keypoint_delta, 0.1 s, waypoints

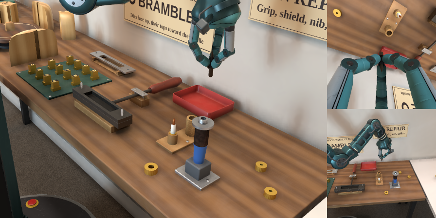R 119 290 767, 4 98 19, -61 -12 78, 7, tips 0 -11 152, 9 5 153, -11 7 152. Base. Camera 507, 2 48 88, 100 -5 0

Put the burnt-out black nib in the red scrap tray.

R508510542500494532506494518t500508497i490494494m509495495 B500500500
